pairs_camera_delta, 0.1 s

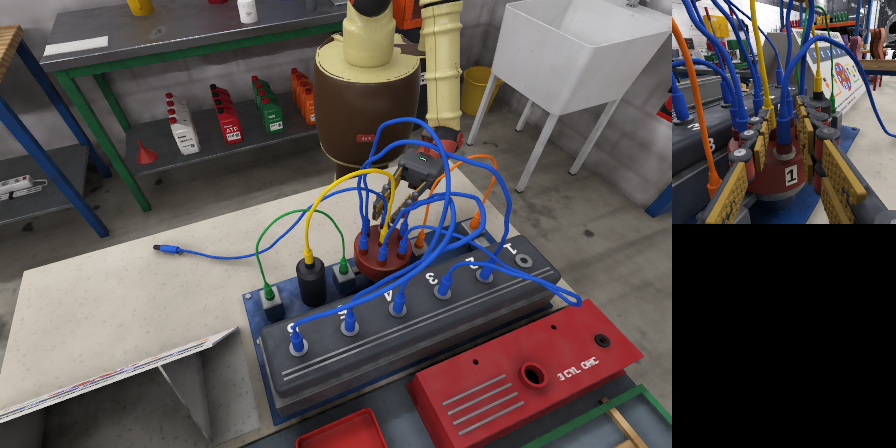R 103 -27 693, -56 63 -54, -83 -41 38, 27. Base. Camera 659, -2 -65 -76

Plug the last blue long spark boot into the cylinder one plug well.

position x=+3 y=-4 z=+1 rotation rx=+0.0 ry=+0.1 rz=+0.1 | base forward=+0 left=+0 turn_left=+0.0
